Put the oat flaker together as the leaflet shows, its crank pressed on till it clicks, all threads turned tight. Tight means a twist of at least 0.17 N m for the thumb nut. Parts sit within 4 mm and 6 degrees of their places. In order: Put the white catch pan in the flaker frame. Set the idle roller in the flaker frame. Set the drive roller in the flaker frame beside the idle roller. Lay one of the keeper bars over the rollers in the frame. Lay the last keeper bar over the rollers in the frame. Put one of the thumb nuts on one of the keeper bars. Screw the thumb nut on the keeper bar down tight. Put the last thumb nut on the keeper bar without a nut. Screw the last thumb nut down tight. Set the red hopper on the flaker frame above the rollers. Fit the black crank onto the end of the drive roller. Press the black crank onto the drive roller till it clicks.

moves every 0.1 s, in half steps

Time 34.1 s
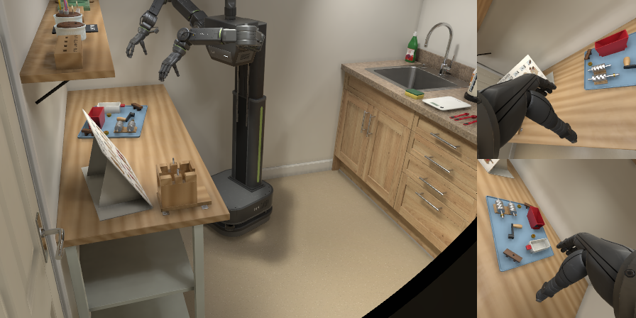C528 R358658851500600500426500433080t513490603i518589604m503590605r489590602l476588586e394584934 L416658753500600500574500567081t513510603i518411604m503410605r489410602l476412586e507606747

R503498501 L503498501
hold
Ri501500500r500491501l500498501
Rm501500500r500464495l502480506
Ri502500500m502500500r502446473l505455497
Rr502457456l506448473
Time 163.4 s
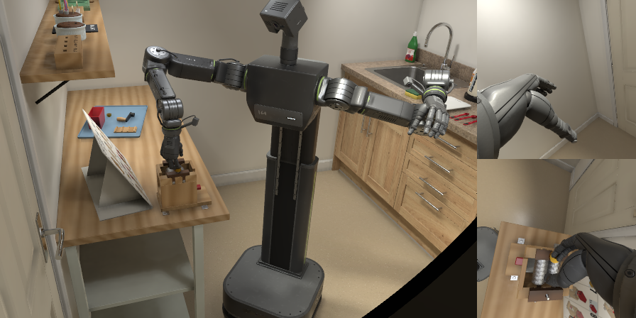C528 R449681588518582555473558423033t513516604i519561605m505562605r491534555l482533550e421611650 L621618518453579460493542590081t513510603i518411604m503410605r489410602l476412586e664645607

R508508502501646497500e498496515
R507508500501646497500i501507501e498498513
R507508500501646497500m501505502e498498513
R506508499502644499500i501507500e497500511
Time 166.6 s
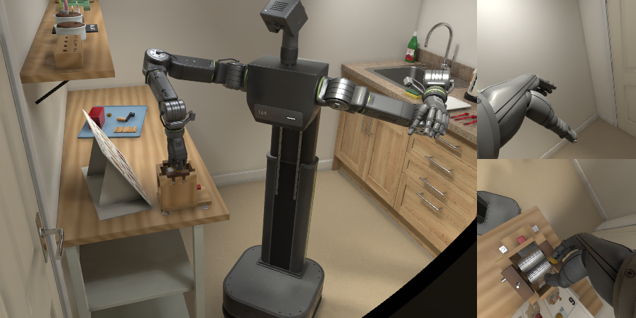C528 R446682588474581552536559427031t513516604i519559605m505560604r491534555l482533550e422613648 L621618518453579460493542590081t513510603i518411604m503410605r489410602l476412586e664645607

R505506509500646500500
R507506507500646500500i501507501m501505502
R508506505500646500500m501505502
R508506505502648499500i502508500m501505502e498496515
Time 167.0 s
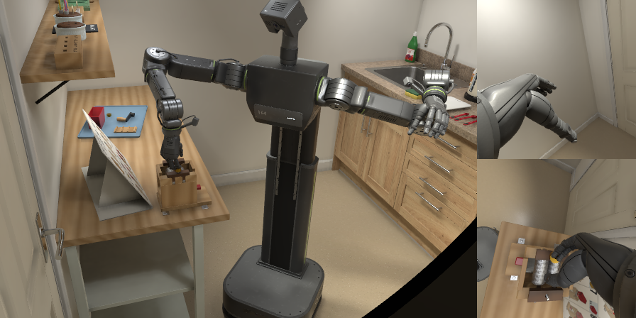C528 R449682588518582555474558423032t513516604i519560605m505562604r491534555l482533550e421612651 L621618518453579460493542590081t513510603i518411604m503410605r489410602l476412586e664645607

R508508502502648499500m501505502e498494515
R507508500502648499500i502508500e498494513
R506508499502646499500m501505502e499496510
R505508497501646497500e499496510
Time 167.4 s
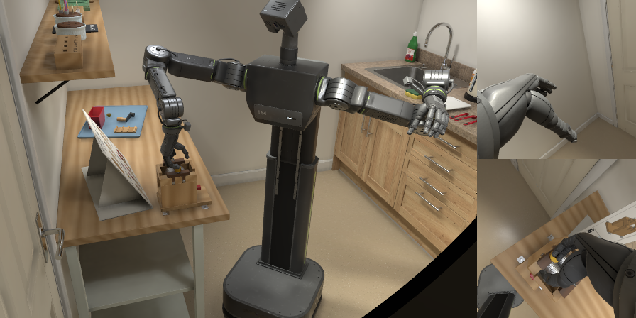C528 R451682587552582525427558464034t513516604i520562605m506562605r491534555l482533550e421611653 L621617518453579460493542590081t513510603i518411604m503410605r489410602l476412586e664645607

R504508495501646497500i501507501m500505502e500496507
R504508495501636497500m500506502e499500503
R502508496501614497500e500500500
R502508499501582497500e501500497
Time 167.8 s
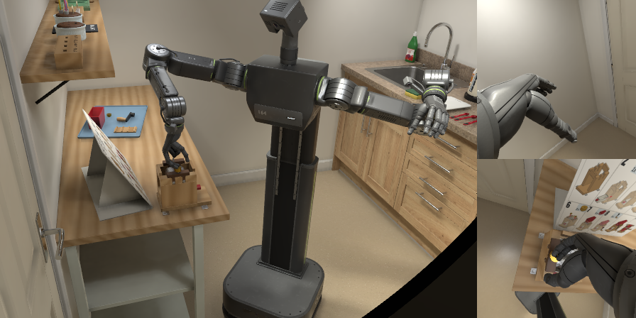C528 R451681584556581486421558519034t513516604i520563605m506563605r491534555l482533550e421610654 L621618518453579460493542590081t513510603i518411604m503410605r489410602l476412586e664645607

R503510501501548497500i501506501m500505502
R504510502502524499500
hold
Ri501506501m500505502
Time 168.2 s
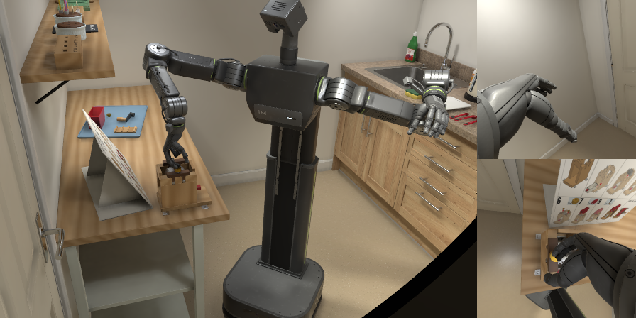C528 R451681584553582478424557530034t513516604i520563605m506563605r491534555l482533550e421610654 L621618518453579460493542590081t513510603i518411604m503410605r489410602l476412586e664645607

Ri501506502
R502508503501500497500
R503500505500480496500m499505502
R503492505501456497500
R504488507501420497500i500506500m499504501
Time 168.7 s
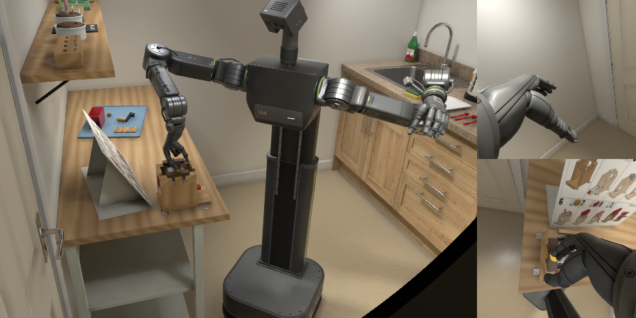C528 R451681584555582483422558524036t513516604i521564607m505565607r491534555l482533550e421610654 L621618518453579460493542590081t513510603i518411604m503410605r489410602l476412586e664645607

R502488511501390497500e500500500
R500490512499370498500i500502499m500498499
R497492514499360498500i499496499m500496498
R496496512500358500500i499495499
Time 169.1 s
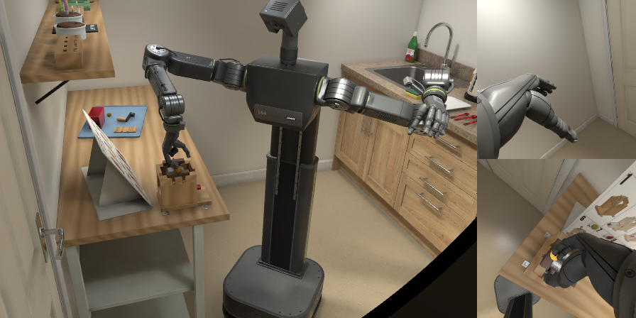C528 R451679586555581520424558473038t513516604i520567606m505565606r491534555l482533550e421610654 L621617518453579460493542590081t513510603i518411604m503410605r489410602l476412586e664645607

R494498509500356500500i500495500e502504485
R493500507500356500500e503504482
R491500505500356500500i500499500e503504482
R491500505500356500500e503504482
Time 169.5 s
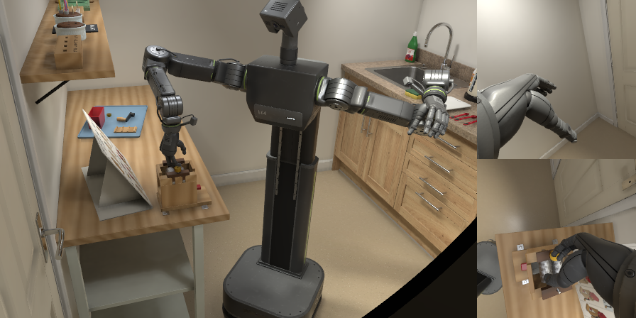C528 R449679588525581553465559427035t513516604i520563606m505563605r491534555l482533550e421611652 L621618518453579460493542590081t513510603i518411604m503410605r489410602l476412586e664645607

R490500506500356500500e503506482
R490500504500356500500e505502481
R489500502500356500500e504504483
R492504498502356499500e502506485
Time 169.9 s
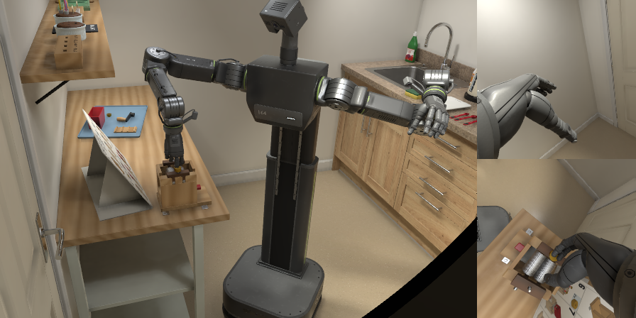C528 R446679589479581555527559424035t513516604i520563605m505563605r491534555l482533550e422612649 L621618518453579460493542590081t513510603i518411604m503410605r489410602l476412586e664645607

R492510498502360499500
R493518497502378499500
R496520498500406500500
R498518501500460500500
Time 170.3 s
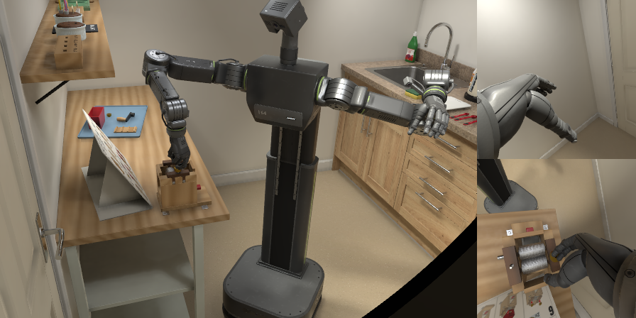C528 R444681587449581530570559459034t513516604i520562605m505563605r491534555l482533550e422614648 L621618518453579460493542590081t513510603i518411604m503410605r489410602l476412586e664645607

R499510503498514501500m501500500e500498500
R500508507500570500500e502494499
R500506507500608500500m501503501e500494504
R501506509500632500500i501505501
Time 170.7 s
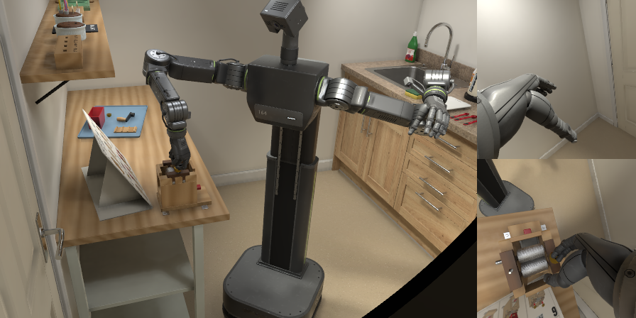C528 R445682587456581539560559446031t513516604i519559605m505560604r491534555l482533550e422613647 L622618518453579460493542590081t513510603i518411604m503410605r489410602l476412586e664645607

R504504510500642500500i501506501m500505502
R505504509500646500500e497498514
R505506509500646500500i501507501m500505502e498494513
R507506507500646500500i501507501m501505502e498492515
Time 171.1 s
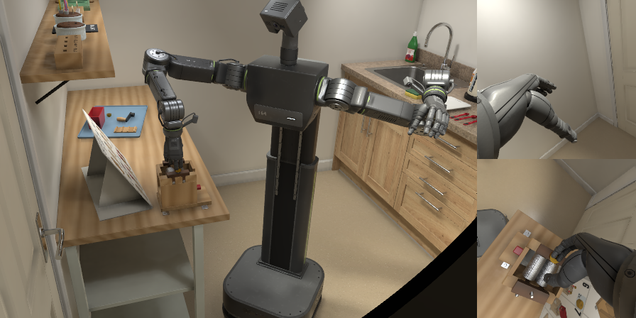C528 R447682588496581558505558419032t513516604i519560605m505561604r491534555l482533550e421613650 L621618518453579460493542590081t513510603i518411604m503410605r489410602l476412586e664645607

R508506505502646499500i501507501m501505502e498496515
R507508503502648499500i501508501m501505502e496500517
R508508502502648499500m501505502e498496513
R507508500502648499500
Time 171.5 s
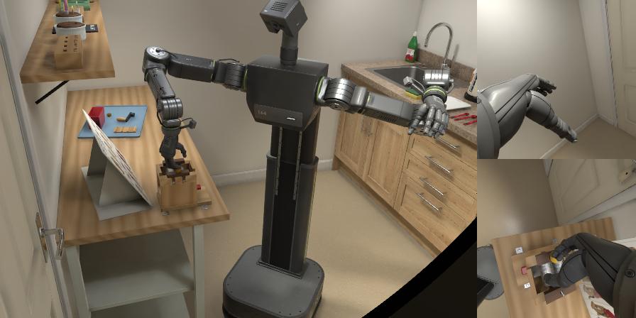C528 R450682587538582543446558439033t513516604i520561605m505562605r491534555l482533550e421612652 L621618518453579460493542590081t513510603i518411604m503410605r489410602l476412586e664645607

R506508499502646499500
R505510497501646497500i502507500m500505502
R505510497501642497500i501508500e499500506
R503510498501626497500e501494502
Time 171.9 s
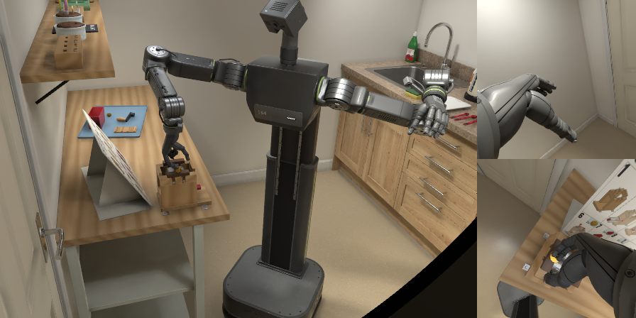C528 R451682585558582503418558494034t513516604i520563605m505563605r491534555l482533550e421611654 L621618518453579460493542590081t513510603i518411604m503410605r489410602l476412586e664645607

R502508499501598497500i501507501
R503500501501544497500
R503490505501488497500
R502486508502434499500m500504502
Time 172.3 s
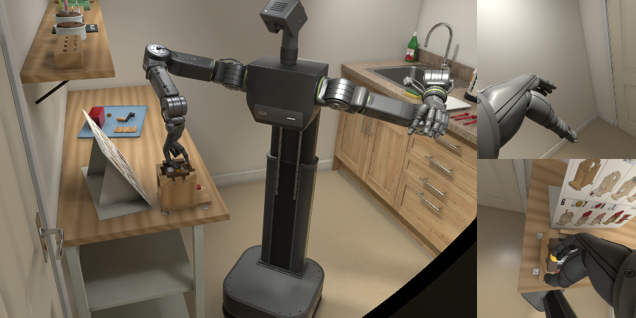C528 R451681584556581484421558522036t513516604i520565605m506565606r491534555l482533550e421610655 L621618518453579460493542590081t513510603i518411604m503410605r489410602l476412586e664645607

R502486511502394499500
R497490511502372499500i500501500m500498499e500500496
R497494511502360499500i499495500m500496498e501500490
R496498512500358500500i499494499e503498486
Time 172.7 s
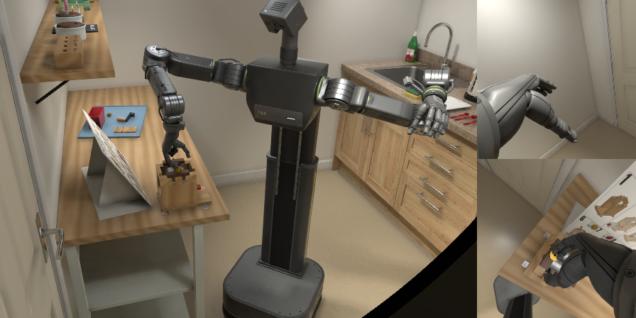C528 R451679586555581520423558473038t513516604i521568606m506565606r491534555l482533550e421611654 L621617518453579460493542590081t513510603i518411604m503410605r489410602l476412586e664645607

R495500510500356500500
R494498509500356500500i500498500m500499500
R491498508500356500500
R491498505502356499500e503504482
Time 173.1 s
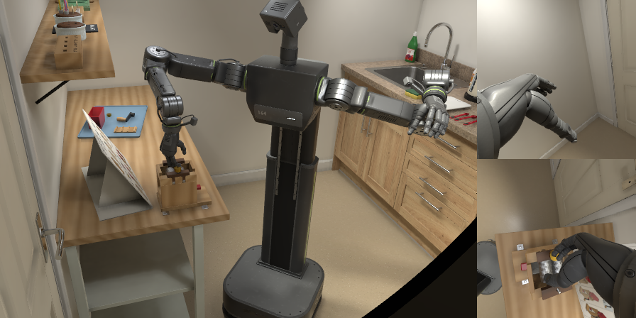C528 R449679588524581553465558427035t513516604i520563605m506563605r491534555l482533550e421612652 L621618518453579460493542590081t513510603i518411604m503410605r489410602l476412586e664645607

R490500504502356499500e503504482
R489500502502356499500e503504482
R491500501500356500500e502506485
R491506501500356500500e502506487
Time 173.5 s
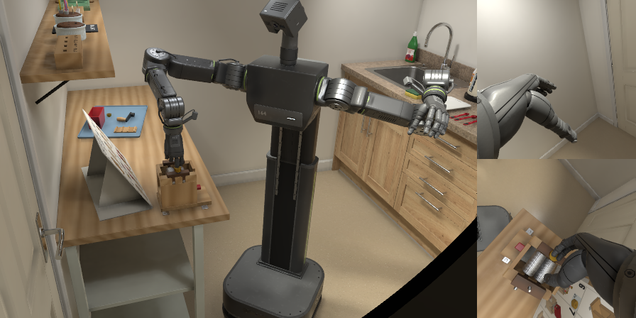C528 R446679589479581556527559424035t513516604i520563606m506563605r491534555l482533550e422612649 L621618518453579460493542590081t513510603i518411604m503410605r489410602l476412586e664645607

R492510498500360500500e501506490
R493518497500378500500e502510487
R495520496502406499500e501508490
R497516499500460500500
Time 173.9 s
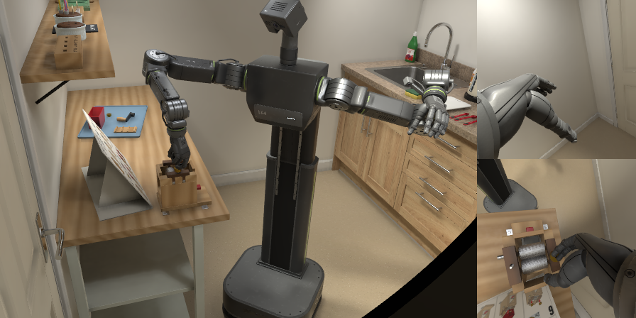C528 R444681587449581530570559459034t513516604i520562605m506562605r491534555l482533550e422614648 L621618518453579460493542590081t513510603i518411604m503410605r489410602l476412586e664645607

R499510503500514500500
R500508507500570500500
R501506509500608500500m500503501
R501506509500632500500i500505500m500504501e498498508
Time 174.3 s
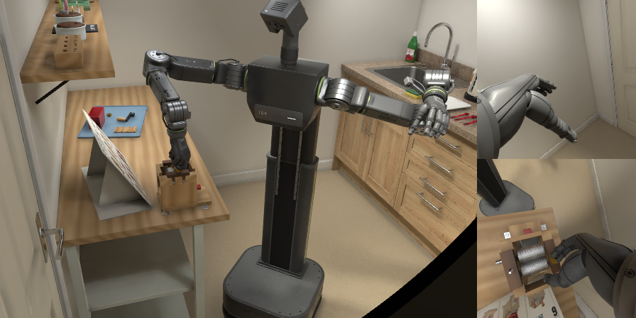C528 R445682587456581539560559446031t513516604i520559605m505560604r491534555l482533550e422614647 L622618518453579460493542590081t513510603i518411604m503410605r489410602l476412586e664645607

R504506510500642500500e497498511
R505506509500646500500i500506501m500505502e498492513
R505506509500648500500i500506501
R506506506500648500500i501507501m500506502
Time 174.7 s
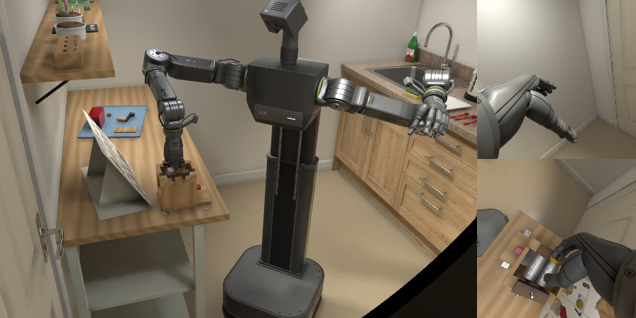C528 R448682588495581558505558419032t513516604i519560605m505561604r491534555l482533550e421613649 L621618518453579460493542590081t513510603i518411604m503410605r489410602l476412586e664645607

R508508505500648500500
R507508503502646499500i501507501e496500517
R507508503502646499500m501506502e498494515
R506508501502646499500i502507501e498494513
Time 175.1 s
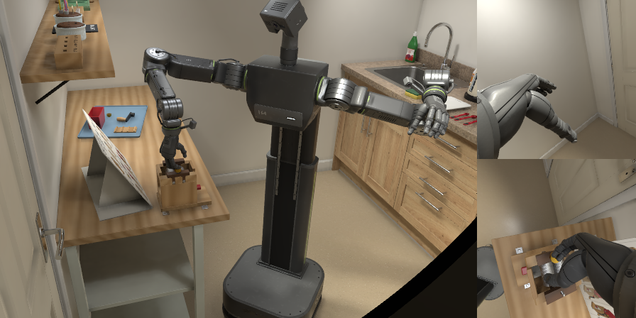C528 R450682587538582543446558438033t513516604i519561605m505562605r491534555l482533550e421613652 L621618518453579460493542590081t513510603i518411604m503410605r489410602l476412586e664645607

R504508500502648499500i502507501e499496510
R503510498501648497500i502507501e500498507
R503510498501644497500m500505502e501498502
R503510498501624497500i501507501
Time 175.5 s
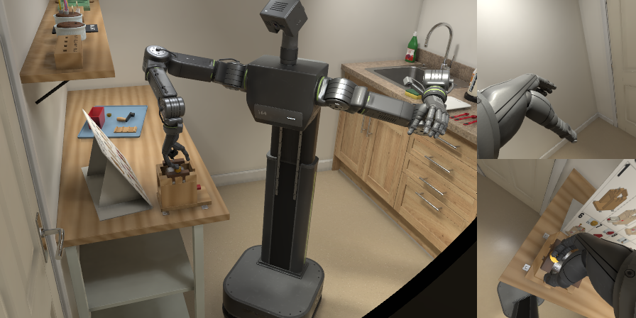C528 R451682585557582503418558494034t513516604i520562605m506562605r491534555l482533550e421612655 L621618518453579460493542590081t513510603i518411604m503410605r489410602l476412586e664645607

R503510498501600497500i501508501
R503510501501564497500m499505503
R504510502501536497500
hold
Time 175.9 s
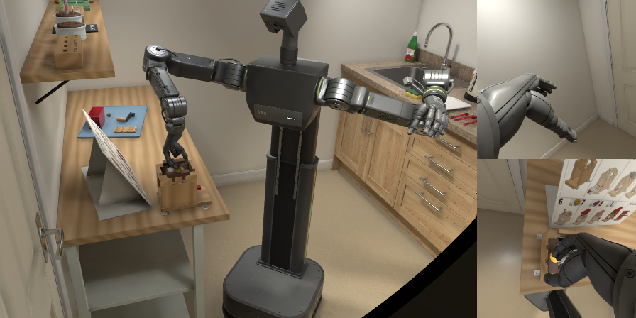C528 R450682584553582479423558528034t513516604i520562605m506562606r491534555l482533550e421611655 L621618518453579460493542590081t513510603i518411604m503410605r489410602l476412586e664645607

Rm499506502
hold
hold
R505500504501480497500m499506501
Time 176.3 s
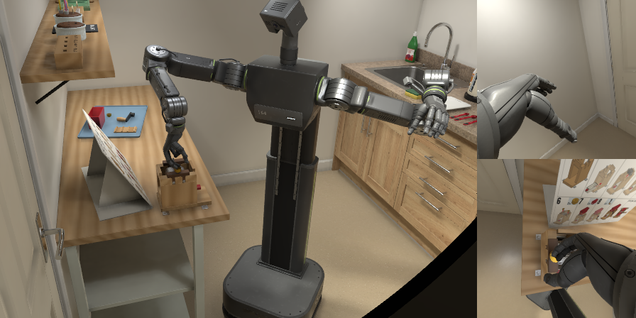C528 R450682584553582478424557530034t513516604i520562605m506562606r491534555l482533550e421611655 L621618518453579460493542590081t513510603i518411604m503410605r489410602l476412586e664645607

R506492506501454497500i500508501
R505488509501418497500m499506501e499500503
R502488511501390497500e500500500
R498490513502370499500i500502500m500498499e501498497
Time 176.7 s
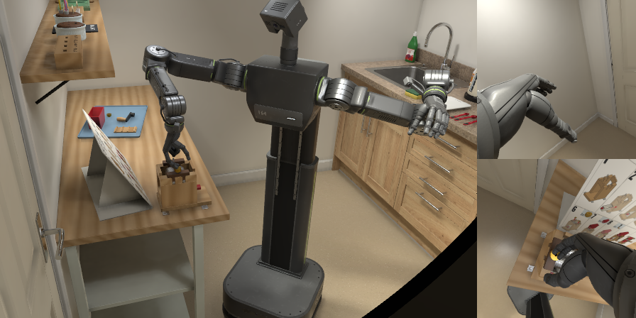C528 R452680585558581504419558495040t513516604i520570606m504568607r491534555l482533550e421611655 L621618518453579460493542590081t513510603i518411604m503410605r489410602l476412586e664645607

R496494512502362499500i500497499m501495498e500502493
R496496512502358499500i500494499e502504487
R495498510502356499500i500495499e502502485
R494498509500356500500i500496500e502504485
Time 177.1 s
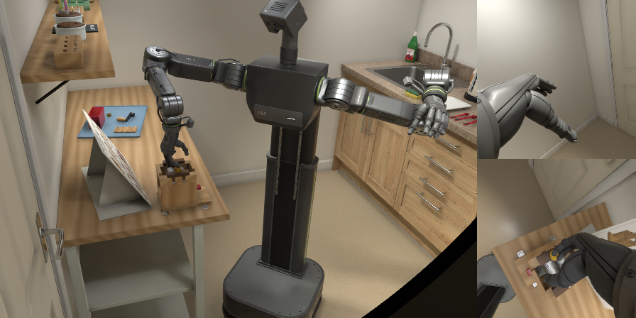C528 R450679588539581544445559440035t513516604i520564605m505563605r491534555l482533550e421612653 L621618518453579460493542590081t513510603i518411604m503410605r489410602l476412586e664645607

R491500508500356500500e503504482
R490500506500356500500e503506482
R490500504500356500500e503504482
R491500501500356500500e503504482
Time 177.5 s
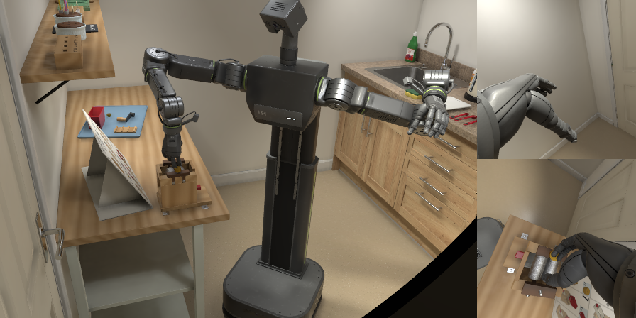C528 R447679589496581559504559419034t513516604i520562606m505563605r491534555l482533550e421612651 L621617518453579460493542590081t513510603i518411604m503410605r489410602l476412586e664645607

R491500501502356499500e506492482
R492504498502356499500e507490481
R492510498502360499500
R493518497500378500500
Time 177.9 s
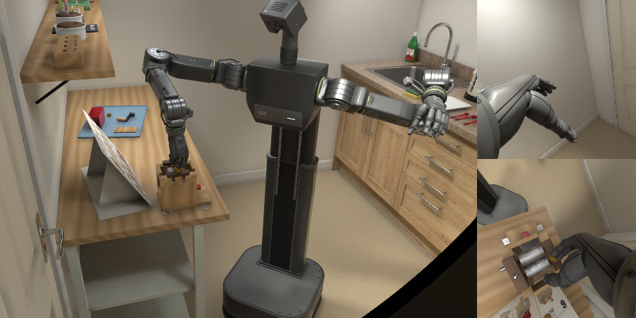C528 R445680588456580540559559446034t513516604i520562606m505563605r491534555l482533550e422611648 L621618518453579460493542590081t513510603i518411604m503410605r489410602l476412586e664645607

R494522499500406500500e501508490
R497516499500460500500
R498510504500514500500
R500508507500570500500i500503500m500502501
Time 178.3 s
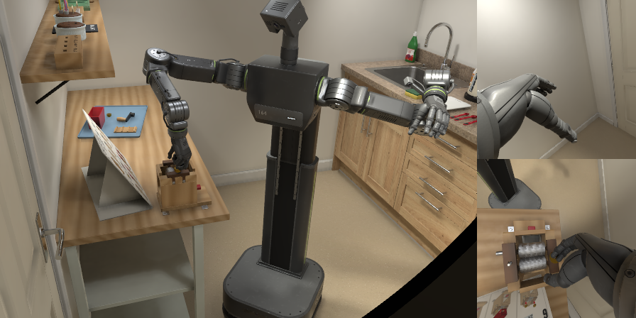C528 R445682587449581530570559459031t513516604i520559605m505560604r491534555l482533550e422612647 L622618518453579460493542590081t513510603i518411604m503410605r489410602l476412586e664645607

R501506509500608500500i500504500e499498506
R501506509500632500500i500505501m500504502e500494507
R504506510500642500500i500506501e499494510
R505506509500646500500i500507501m500505502e497498514
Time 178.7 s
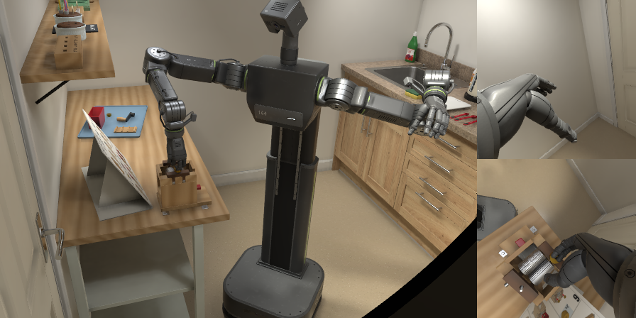C528 R447682588479581555529559424031t513516604i519559605m505560604r491534555l482533550e422611648 L621618518453579460493542590081t513510603i518411604m503410605r489410602l476412586e664645607

R505506509500646500500m500505502e496498517
R506506506500646500500i501508501m501506502e496498517
R506508506500646500500e498496515
R507508503502648499500i502508501m501506502e497504514
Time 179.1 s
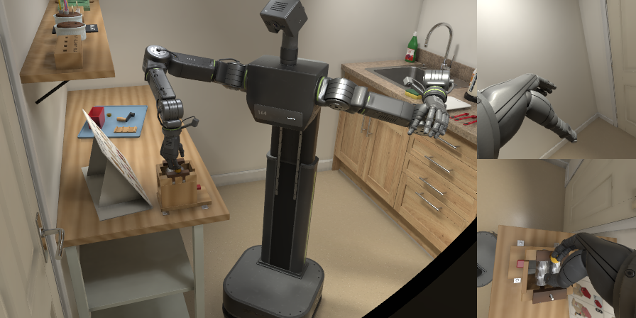C528 R449682588523582553467558425033t513516604i519561605m505562605r491534555l482533550e422611651 L621618518453579460493542590081t513510603i518411604m503410605r489410602l476412586e664645607

R507508503502648499500
R507508500502648499500
R506510499502646499500i502508501m500505503
R505510497501646497500e500496507
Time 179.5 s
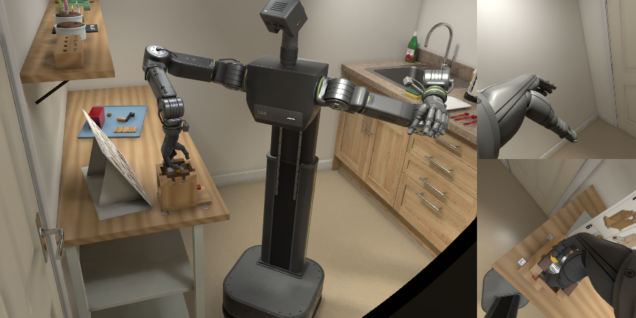C528 R451682586554582520423557471034t513516604i520562605m506562605r491534555l482533550e421611653 L621618518453579460493542590081t513510603i518411604m503410605r489410602l476412586e664645607

R503510498501644497500
R503510498501626497500m500506502
R503510498501596497500
R504502502501542497500
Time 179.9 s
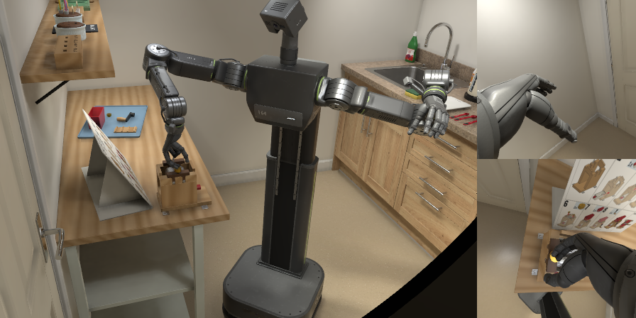C528 R451682584555582483421558522034t513516604i520562605m506562606r491534555l482533550e421610654 L621618518453579460493542590081t513510603i518411604m503410605r489410602l476412586e664645607

R503492505501488497500i501507500e503490498
R502488508501434497500i500507500e503488501
R502486511502396499500m499504500
R498490513502372499500i499503500
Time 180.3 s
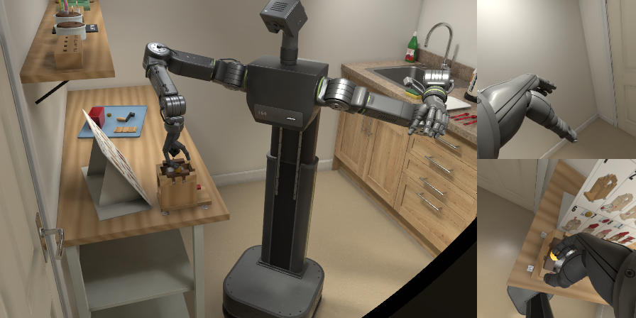C528 R451680585558581504419558495040t513516604i521569605m505567607r491534555l482533550e421609654 L621618518453579460493542590081t513510603i518411604m503410605r489410602l476412586e664645607

R497494511502362499500i499496500m500497498
R495498510502358499500i500494500m500496499e500508488
R494498509500356500500i500494500m500496499e502504485
R494498509500356500500e502502485
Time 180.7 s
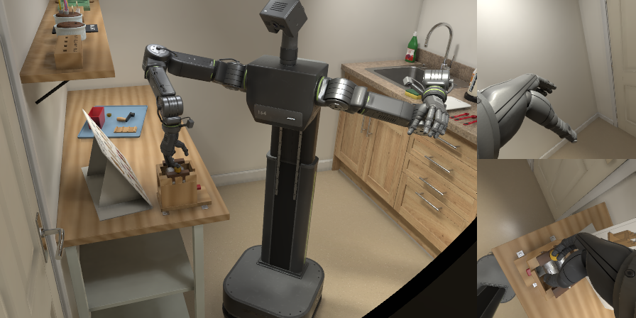C528 R450680588539581544445559440035t513516604i520564606m505564605r491534555l482533550e421610653 L621618518453579460493542590081t513510603i518411604m503410605r489410602l476412586e664645607

R493498507500356500500e502502485
R493500507500356500500e503504482
R490500506500356500500e505502481
R489500502502356499500
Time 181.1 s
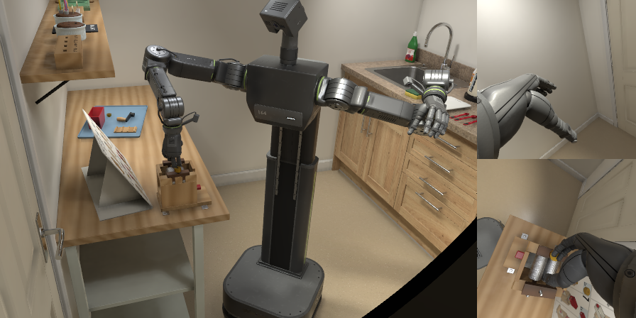C528 R447680589496581559504559419035t513516604i520563606m505563605r491534555l482533550e422610650 L621618518453579460493542590081t513510603i518411604m503410605r489410602l476412586e664645607

R491500501502356499500
R492506498502356499500
R492512498500360500500e502508487
R493518497500378500500
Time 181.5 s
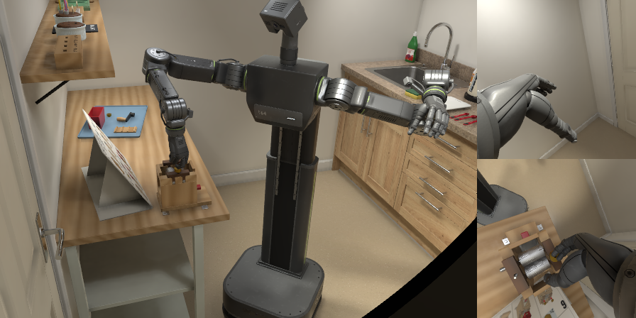C528 R445681588456581540559559446035t513516604i520563606m505563605r491534555l482533550e422612648 L621618518453579460493542590081t513510603i518411604m503410605r489410602l476412586e664645607

R494520499500406500500
R497516499500460500500
R498510504500514500500
R497508507500570500500
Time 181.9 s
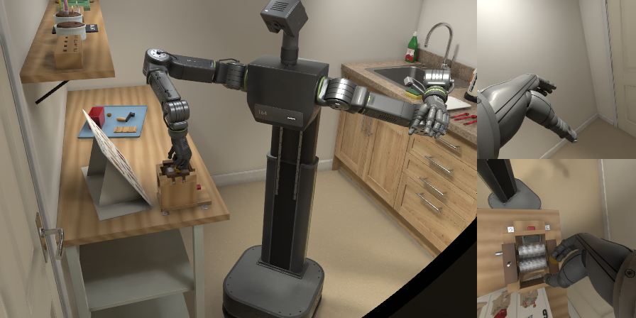C528 R445682587449581529570559459031t513516604i520559605m505560604r491534555l482533550e422613647 L622618518453579460493542590081t513510603i518411604m503410605r489410602l476412586e664645607

R498508508500608500500i500504500e499498506
R501506509500632500500i500505501m500504502e498498508
R504506510500642500500e499494510
R504506510500646500500i501506501m501505502e498496513
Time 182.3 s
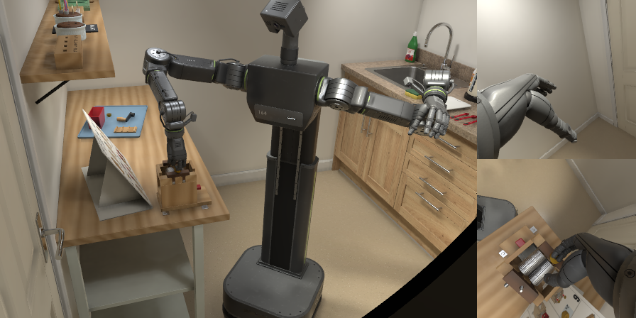C528 R447682588479581555529558424031t513516604i519560605m505560604r491534555l482533550e422612648 L621618518453579460493542590081t513510603i518411604m503410605r489410602l476412586e664645607

R505508509500646500500i501507501m501505502e498494515
R507508507500646500500m501506502
R506508506502646499500i501507501
R508508505502648499500i501508501
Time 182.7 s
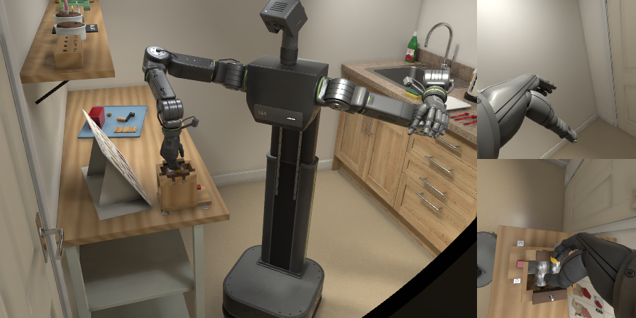C528 R449682588524582553467558425033t513516604i519561605m505562605r491534555l482533550e421611651 L621618518453579460493542590081t513510603i518411604m503410605r489410602l476412586e664645607

R507508503502648499500m501506502e498496513
R507510500502648499500i502508501e499494510
R507510500502646499500e499494510
R504510500501646497500m500505502
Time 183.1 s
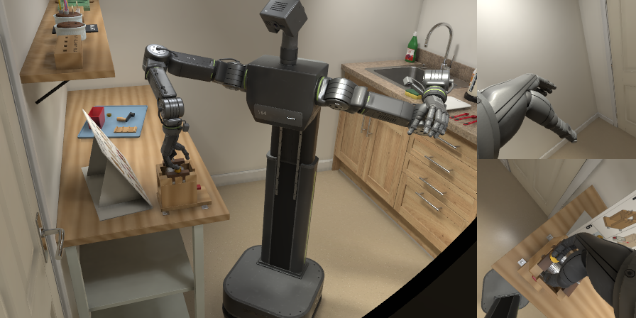C528 R451682586554582520423557471034t513516604i520562605m506563605r491534555l482533550e421610653 L621618518453579460493542590081t513510603i518411604m503410605r489410602l476412586e664645607

R503510498501642497500
R503512498501626497500
R503512498502600496500i501508500
R503512501502566496500m499505502
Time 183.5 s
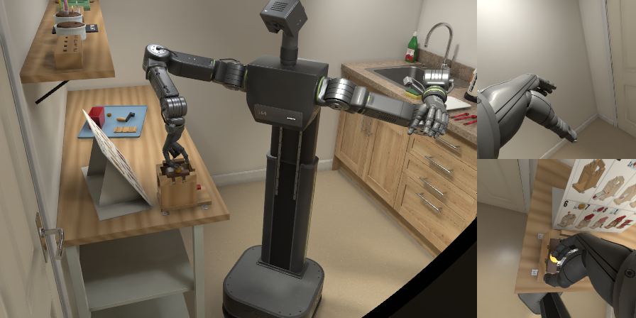C528 R451682584555582483421557523034t513516604i520562605m506562605r491534555l482533550e421611655 L621618518453579460493542590081t513510603i518411604m503410605r489410602l476412586e664645607

Rm499505503
hold
R505510504i500508501
hold
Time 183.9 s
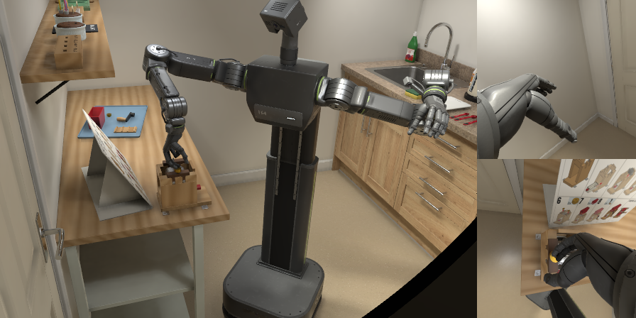C528 R450682584553582478424557530033t513516604i520563605m506561606r491534555l482533550e421611654 L621618518453579460493542590081t513510603i518411604m503410605r489410602l476412586e664645607

Rm499507502
R505506504501490497500
R506496506501470497500
R505490509501438497500i500507501
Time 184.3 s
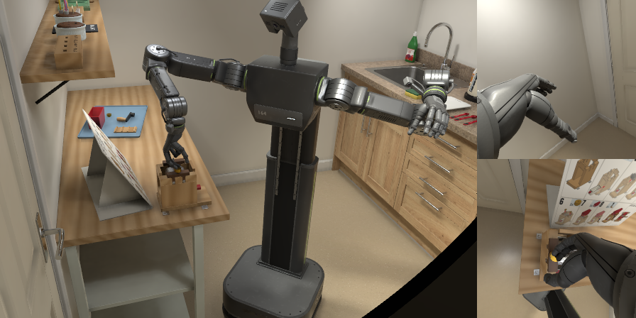C528 R451681584555582483422558524036t513516604i521565605m505564607r491534555l482533550e421611654 L621618518453579460493542590081t513510603i518411604m503410605r489410602l476412586e664645607

R505488511501404497500e499500503
R500490512501380497500i499503501m500503500
R497492511499364498500i499500501m500499499
R496496512499358498500i500495500m500496498e501504490
